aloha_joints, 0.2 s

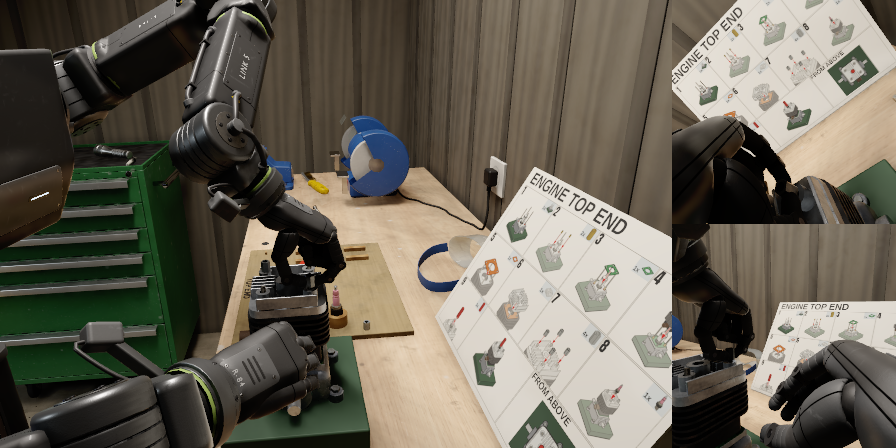R joints 35 55 -47 106 119 -35 -15, 482 -99 175, -18 76 -63, 79 49 36, 11, tips 13 27 105, 18 51 105, 3 51 105, -10 52 102, -23 53 92. L joints 119 11 -125 111 73 -72 124, 494 28 187, 0 0 -100, -93 -38 0, 2, tips 15 -28 91, 16 -46 92, 5 -37 55, -8 -35 49, -18 -35 44. Torso joints 812. Base. Camera 625 -479 462, -18 92 -35, 98 18 -4
[2.069, 0.193, -2.185, 1.937, 1.271, -1.251, 2.164, 0.02, 0.015, -0.028, 0.091, 0.016, -0.046, 0.092, 0.005, -0.037, 0.055, -0.008, -0.035, 0.049, -0.018, -0.035, 0.044, 0.618, 0.957, -0.822, 1.853, 2.069, -0.616, -0.263, 0.13, 0.013, 0.027, 0.105, 0.018, 0.051, 0.105, 0.003, 0.051, 0.105, -0.010, 0.052, 0.102, -0.023, 0.053, 0.092, 0.812, 0.000, 0.000, 0.000]

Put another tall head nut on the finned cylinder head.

[2.074, 0.246, -2.201, 1.982, 1.182, -1.153, 2.038, 0.00, 0.016, -0.032, 0.090, 0.017, -0.042, 0.090, 0.005, -0.037, 0.054, -0.009, -0.035, 0.049, -0.018, -0.035, 0.044, 0.619, 0.957, -0.822, 1.853, 2.068, -0.615, -0.262, 0.13, 0.013, 0.027, 0.105, 0.018, 0.051, 0.106, 0.003, 0.051, 0.105, -0.010, 0.051, 0.102, -0.023, 0.054, 0.092, 0.812, 0.000, 0.000, 0.000]
